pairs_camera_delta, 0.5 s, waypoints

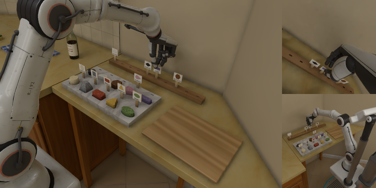R 86 -154 1062, -1 79 62, 62 -48 62, 16, tips 21 48 177, 33 85 178, 8 85 178, -14 57 94, -30 55 84. Base. Camera 604, 4 -81 -58

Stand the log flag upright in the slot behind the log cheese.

position x=-1 y=+15 z=+13 rotation rx=+0.1 ry=+0.1 rz=-0.1 grip=-12 thumb thumb_x=+0 thumb_y=+7 thumb_z=+0 index index_x=+1 index_y=-8 index_z=+0 middle middle_x=+0 middle_y=-6 middle_z=+0 ring ring_x=+0 ring_y=+0 ring_z=+0 little little_x=+0 little_y=+0 little_z=+0 | base forward=+0 left=+0 turn_left=+0.0
